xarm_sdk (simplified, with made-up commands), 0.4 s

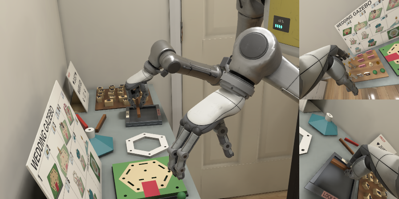R 436 -442 57, -4 -9 -99, 94 -34 0, 0, tips 17 38 134, 18 61 136, 7 48 68, -11 46 61. L 552 200 218, 0 0 -100, -100 0 0, 104, tips 9 10 133, 25 -112 135, 6 -113 135, -11 -113 131. Base. Camera 866 688 596, -36 -84 -39, -91 41 -5
right.set_servo_cartesian([436.2, -441.9, 57.1, -179.7, 5.8, 70.2])
right.set_gripper_position(0)
right.move_thumb(16.5, 38.2, 134.0)
right.move_index(17.5, 60.9, 135.6)
right.move_middle(6.7, 47.7, 68.3)
right.move_ring(-10.7, 45.7, 60.9)
left.set_servo_cartesian([552.0, 200.1, 217.6, 179.8, 0.0, -90.0])
left.set_gripper_position(850)
left.move_thumb(8.8, 9.9, 133.1)
left.move_index(24.9, -112.4, 134.9)
left.move_middle(6.5, -112.6, 135.3)
left.move_ring(-11.3, -113.2, 131.3)
base.move(0.0, 0.0, 0.0)

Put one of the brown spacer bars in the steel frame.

right.set_servo_cartesian([436.0, -442.9, 53.6, -180.1, 5.8, 69.1])
right.set_gripper_position(2)
right.move_thumb(17.4, 49.6, 130.2)
right.move_index(19.4, 49.9, 131.1)
right.move_middle(6.7, 47.7, 68.1)
right.move_ring(-10.7, 45.0, 60.7)
left.set_servo_cartesian([551.8, 200.1, 217.6, 179.9, 0.0, -90.0])
base.move(0.1, 0.2, 0.0)
